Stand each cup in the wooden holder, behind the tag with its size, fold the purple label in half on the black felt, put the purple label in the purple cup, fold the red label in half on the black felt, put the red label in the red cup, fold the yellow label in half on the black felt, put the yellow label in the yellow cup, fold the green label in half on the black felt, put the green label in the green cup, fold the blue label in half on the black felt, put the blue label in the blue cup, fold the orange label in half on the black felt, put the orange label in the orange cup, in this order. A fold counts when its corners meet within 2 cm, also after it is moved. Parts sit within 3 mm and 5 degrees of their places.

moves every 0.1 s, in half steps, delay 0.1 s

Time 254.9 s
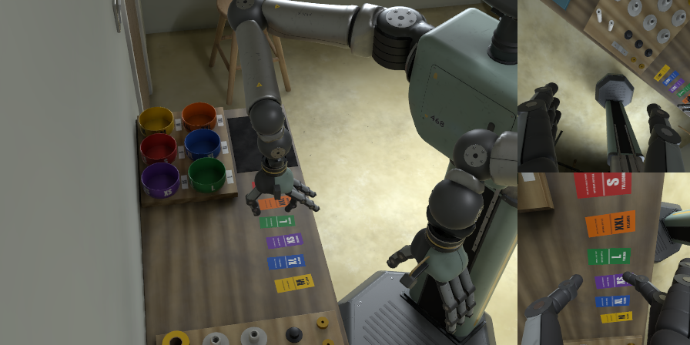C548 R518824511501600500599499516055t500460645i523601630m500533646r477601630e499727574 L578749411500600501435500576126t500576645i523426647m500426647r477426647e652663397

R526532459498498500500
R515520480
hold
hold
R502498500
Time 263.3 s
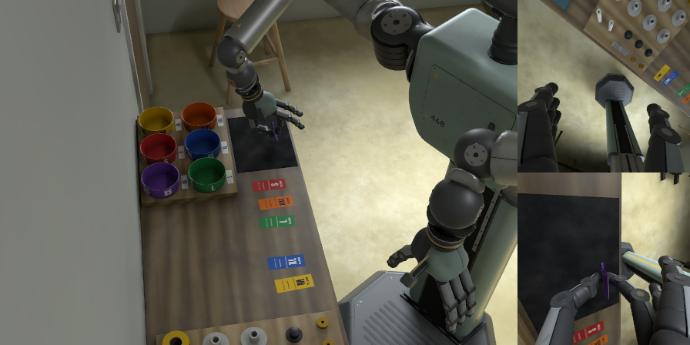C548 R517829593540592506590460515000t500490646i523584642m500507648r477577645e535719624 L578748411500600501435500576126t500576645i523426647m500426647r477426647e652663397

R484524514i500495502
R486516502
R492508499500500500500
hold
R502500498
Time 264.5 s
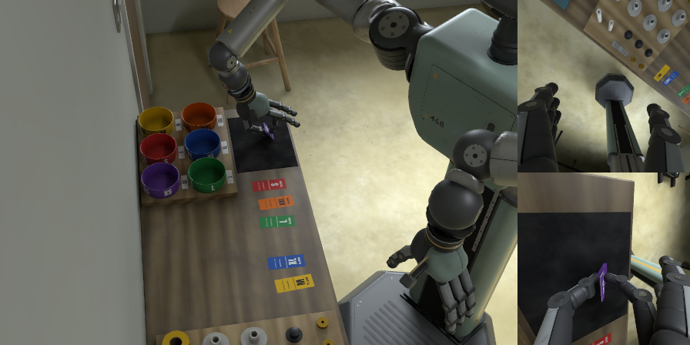C548 R514833597541591506590458515006t500486645i523587640m500511646r477587640e531719622 L578748411501600501435500576126t500576645i523426647m500426647r477426647e652663397

R504498499500500502500t500476500i500509493r500510492
R500500498499500510500t500478500i500505495
R496502499498500518500t500480500
R490504499497500520500t500481500i500504496
R486504498498500518500i500504496
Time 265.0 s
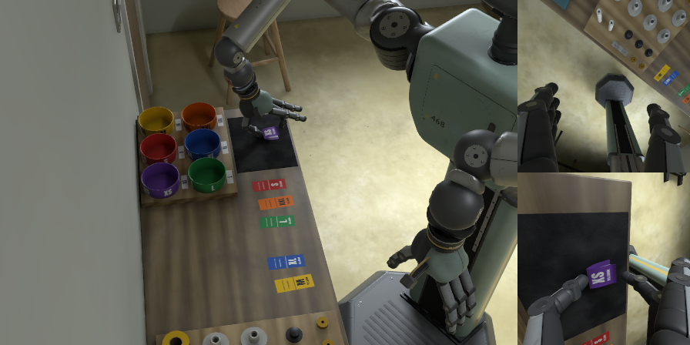C548 R514832597533594506593466515051t500465643i523598633m500534646r477603629e536716625 L578749411500600501435500576126t500576645i523426647m500426647r477426647e651663397

R478502495497500520500t500487501
R475502494495500520500
R474502496495500520500t500494502
R478500497497500520500t500498502i500504496
R484498496497500520500t500502501
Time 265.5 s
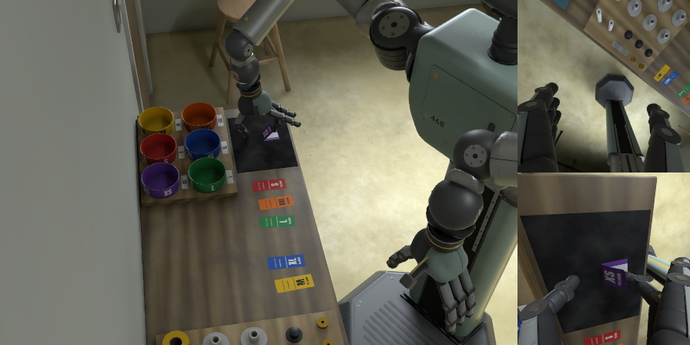C548 R508833596516599503597484516063t500453644i523598633m500534646r477603629e541713628 L578749411501600501435500576126t500576645i523426647m500426647r477426647e652663397

R492498497497502520500t500509501
R498498500498502514500t500510500
Rt500509500i500504496
hold
hold
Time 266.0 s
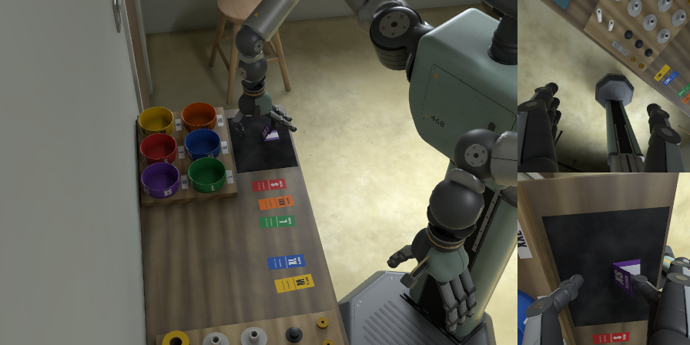C548 R506833595505600501599495515054t500462645i523598633m500534646r477603629e545712630 L578748411500600501435500576126t500576645i523426647m500426647r477426647e652663397

R518492500500498498500i500505496m500498500
R538486503500496498500t500504500m500495500
R550484507500496498500t500505500
R553488509500496498500t500505500m500495500e535490513
R543500508501496496500t500506500m500495500e521494509
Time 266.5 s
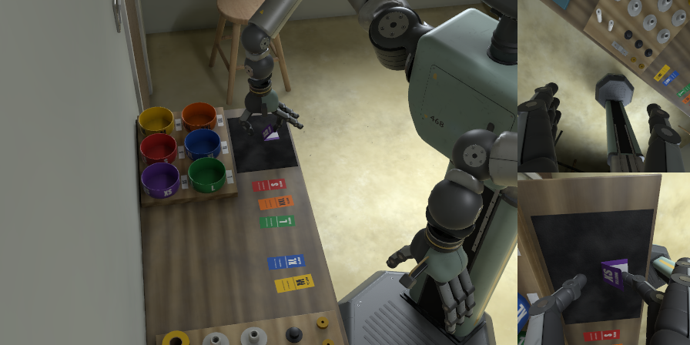C548 R513831596506600501598494518046t500466645i523601631m500530647r477603629e551709632 L578748411500600501435500576126t500576645i523426647m500426647r477426647e652663397

R529512506t500506500
R514518502500498498500t500503499
R502518500t500506498i500499500m500492498r500497503
R502512500t500502500i500501499m500499500r500499500
R504508501t500504499i500501499m500495499r500498501
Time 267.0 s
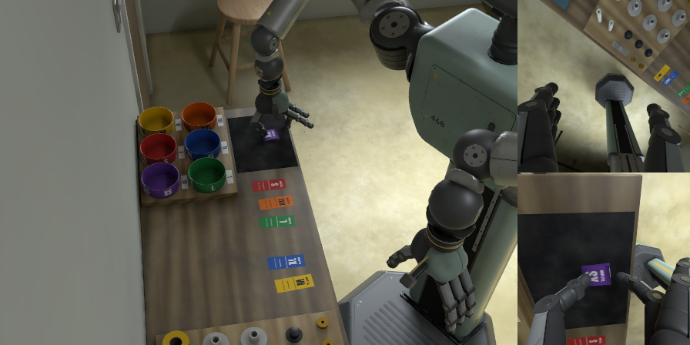C548 R518834597508600502598492520034t500472645i523601631m500524646r477602629e550709632 L578748411501600501435500576126t500576645i523426647m500426647r477426647e651663397

R506506501t500499501m500503501r500501499
Ri500504496r500502498
R506498501r500503498
R506490501r500504496
R502486500t500499501i500502498
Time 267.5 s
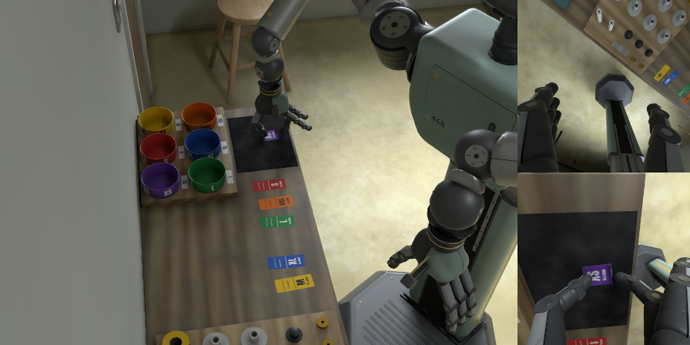C548 R518834597507600502598493520034t500473645i523600631m500525647r477600632e551709632 L578749411500600501435500576126t500576645i523426647m500426647r477426647e651663397

R502484500t500500501r500502498
Rt500501500r500501499
hold
hold
hold
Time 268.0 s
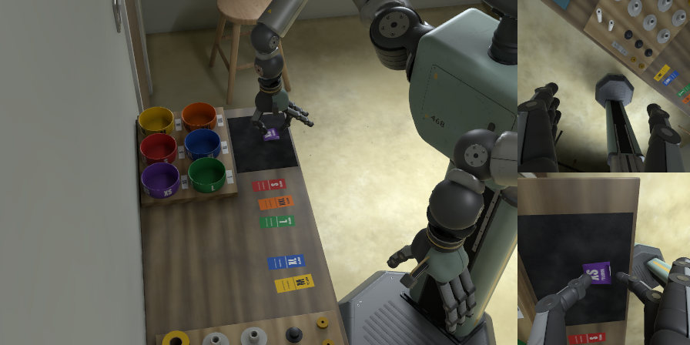C548 R518832597508600502598492520034t500473645i523599632m500525647r477602629e551708632 L578748411500600501435500576126t500576645i523426647m500426647r477426647e652663397

hold
R504500499
R508506499
R510508501500502500500
R506506501
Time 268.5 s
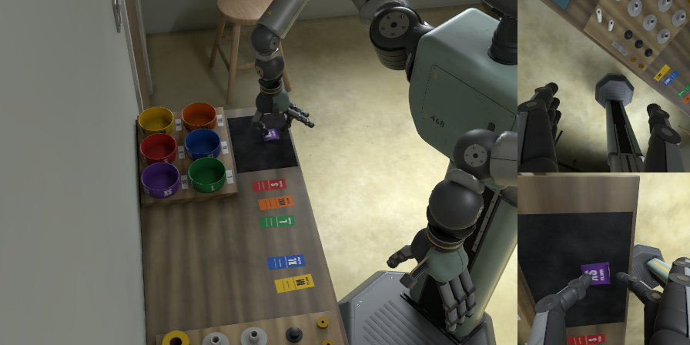C548 R519833597508600502598492519034t500473645i523599632m500525647r477603629e551708632 L578748411500600501435500576126t500576645i523426647m500426647r477426647e652663397

R504504501
R504504501
R510504501500500502500
R522504503499500504500
R540504505499500508500
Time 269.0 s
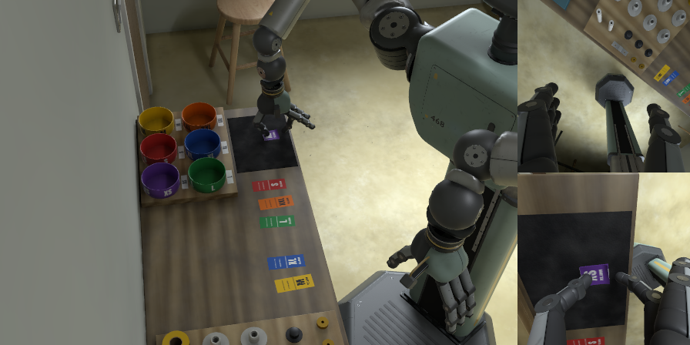C548 R520834597506600501598493519034t500473645i523599632m500525647r477603629e551708632 L578748411500600501435500576126t500576645i523426647m500426647r477426647e652663397

R553506509496500512500
R557508510496500516500
R557510510495500520500t500501500
R550512507495500523500
R536512505494500525500t500503500
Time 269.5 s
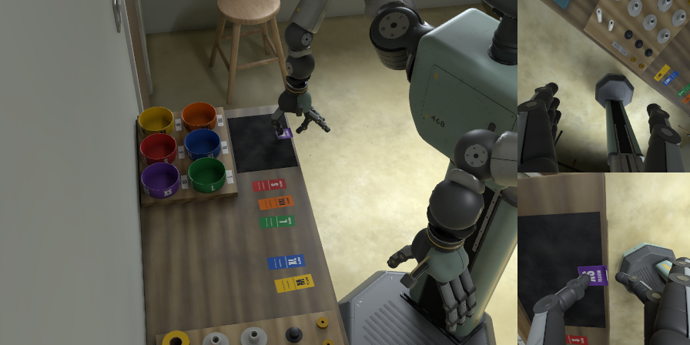C548 R531835599491600498598509519036t500471645i523599632m500525647r477603629e564702635 L578748411500600501435500576126t500576645i523426647m500426647r477426647e652663397

R523512505496500526500
R518512504497500524500t500505500
R514510504495500522500
R512508504495500520500t500507499
R508506503498500514500
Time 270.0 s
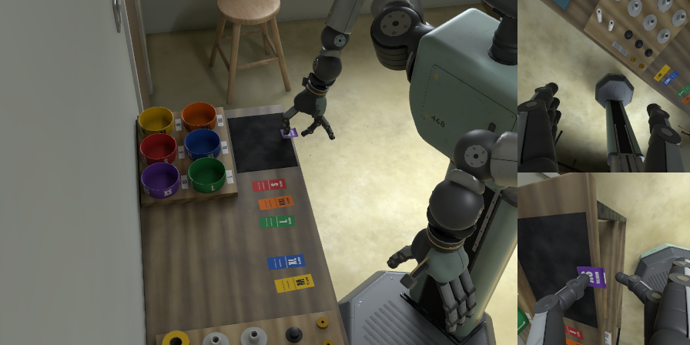C548 R535837600468595493593532518037t500470646i523599632m500525647r477603629e580703637 L578749411500600501435500576126t500576645i523426647m500426647r477426647e651663397

R506504501499500506500t500507499
Rt500506499
Rt500506499
hold
R504504503t500502499m500497500
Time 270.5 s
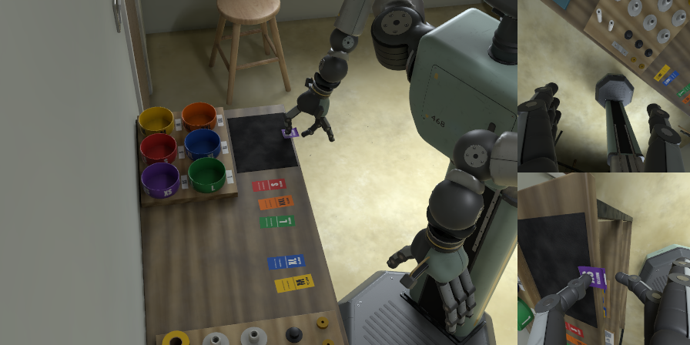C548 R535838600463593493591537518034t500473645i523599632m500525647r477603629e585705638 L578749411501600501435500576126t500576645i523426647m500426647r477426647e651663397

R503504505t500501500m500495500
R501504504m500495500e480498499
R500502500t500501500m500495500e470492500
R498502498m500495500e472498498
Rm500495500e484500500
R498500500m500495500
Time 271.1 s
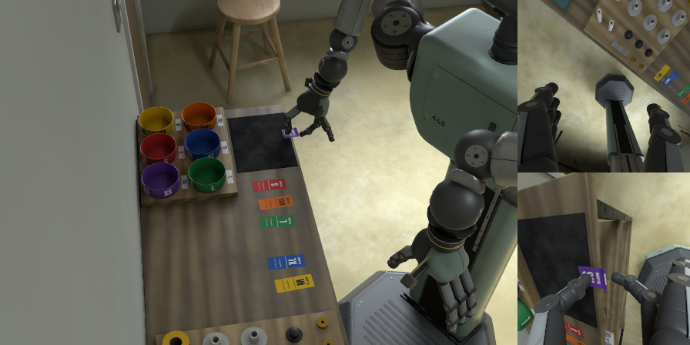C548 R535838600464593493591537518027t500473645i523599632m500518647r477603629e581704637 L578748411500600501435500576126t500576645i523426647m500426647r477426647e651663397

R498500500501500496500m500495500
R498500500501500494500m500495500
R498498500503500490500t500499500m500495500
R498498500504500488500m500495500
R498498498502500488500m500495500
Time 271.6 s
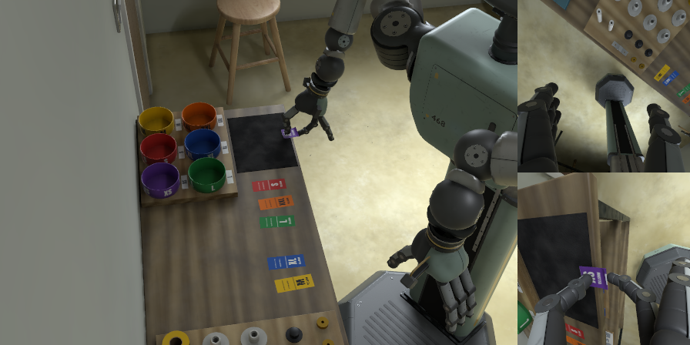C548 R535837600468595494593532518019t500474645i523599632m500510647r477603629e576702637 L578748411500600501435500576126t500576645i523426647m500426647r477426647e651663397

R500498498501500490500m500495500
R500500500501500490500m500495500
R500500500501500492500m500495500
R498498500501500494500m500494500
R500496500501500494500t500503500m500495498r500499501
